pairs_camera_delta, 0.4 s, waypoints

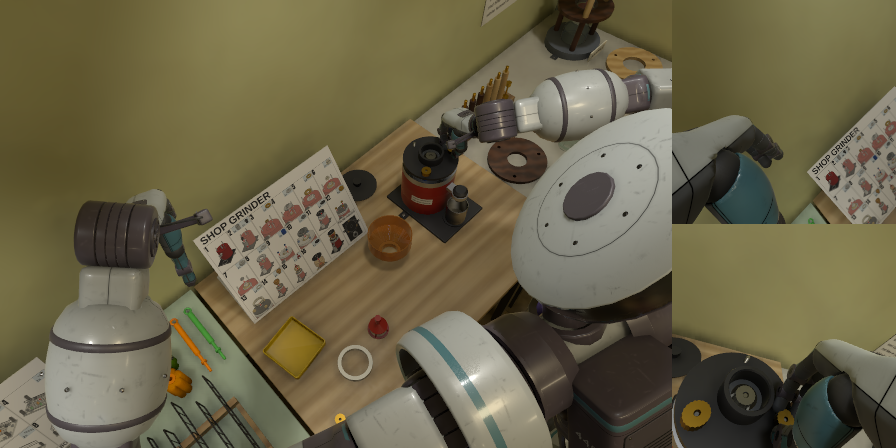R 314 -202 1274, 9 49 87, -28 -82 50, 13, tips 21 43 152, 34 76 153, 8 78 153. L -281 36 833, 9 53 85, 45 74 -51, 119, tips 21 14 152, 30 -130 154, 6 -130 154. Base. Camera 1208, -9 -53 -85

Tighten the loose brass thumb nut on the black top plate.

R: position x=+0 y=-1 z=+1 rotation rx=+1.0 ry=+4.8 rz=+8.7 grip=-13 thumb thumb_x=+5 thumb_y=+33 thumb_z=-14 index index_x=-3 index_y=-14 index_z=-5 middle middle_x=+0 middle_y=-16 middle_z=-7 | L: position x=+0 y=+0 z=+0 | base forward=+0 left=+0 turn_left=+0.0
